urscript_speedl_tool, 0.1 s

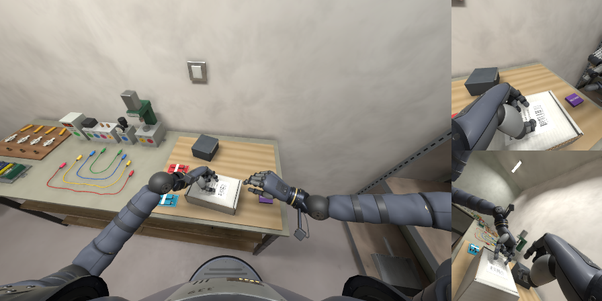R 84 501 264, -68 62 39, -56 -78 28, 11, tips 16 28 125, 15 66 125, 6 43 74, -10 40 66, -21 39 59. L -48 566 307, 60 79 -13, -26 4 -96, 17, tips 15 -25 124, 15 -70 126, 6 -44 74, -10 -41 66, -21 -39 60. Base. Head 0 49. Camera 685, 0 75 66, 100 0 0

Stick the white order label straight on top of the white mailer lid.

speedl(in_tool([0.000, 0.000, 0.000, 0.00, 0.00, 0.00]), a=5) # right
rq_move(225) # right
set_thumb([0.000, 0.000, 0.000]) # right
set_index([0.000, 0.000, 0.000]) # right
set_middle([0.000, 0.000, 0.000]) # right
set_ring([0.000, 0.000, 0.000]) # right
set_little([0.000, 0.000, 0.000]) # right
speedl(in_tool([0.072, 0.002, 0.075, 0.00, 0.00, 0.00]), a=5) # left
rq_move(211) # left
set_thumb([0.000, 0.000, 0.000]) # left
set_index([-0.010, -0.007, 0.000]) # left
set_middle([0.000, 0.000, 0.000]) # left
set_ring([0.000, 0.000, 0.000]) # left
set_little([0.000, 0.000, 0.000]) # left
set_base([0.000, 0.000, 0.00])
set_head([0.00, 0.00])
